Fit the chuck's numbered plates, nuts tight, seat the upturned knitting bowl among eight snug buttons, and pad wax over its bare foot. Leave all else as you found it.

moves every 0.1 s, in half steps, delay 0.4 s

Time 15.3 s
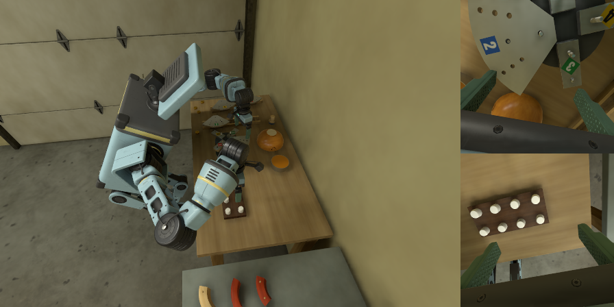C548 R503690377500600500515500401110e458664321 L513706479499600499453500588110e474665542

L514510609500490500500
L514512609500490500500
L512514607500490498500
L512518607502490498500
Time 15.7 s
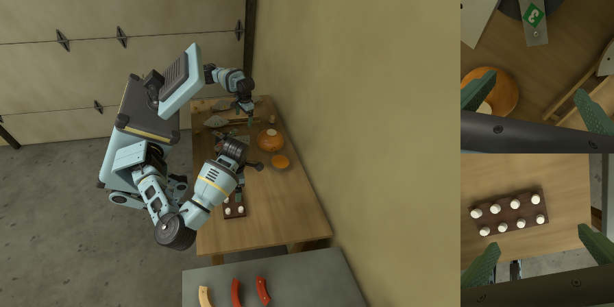C548 R503690377500600500515500401110e458664321 L516706503499600500447499585110e467666558

L512522607502490500500e466506537
L514522605500490500500e469504532
L514520605500490500500e470508528
L512522605502492500500e474510522
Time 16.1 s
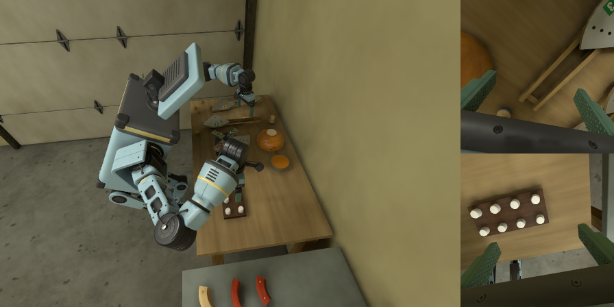C548 R503690377500600500515500401110e458664320 L519709526499600499441500580110e458669570

L512524605502492498500e479510519
L512522605500490498500e486508514
L512520607500490500500e491506507
L512524607500490500500e502504500
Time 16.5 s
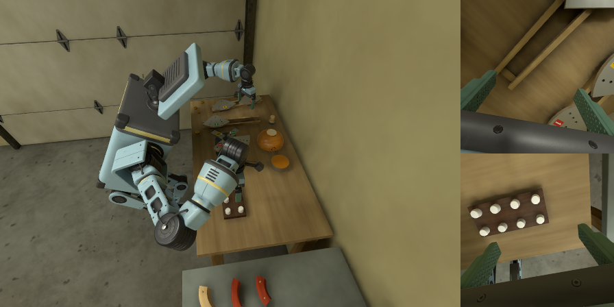C548 R503690377500600500515500401110e458664321 L522714550499600499435500576110e452671577

L513528601502490500500
L512530593502492498500
L510534566500494498500
L506536539
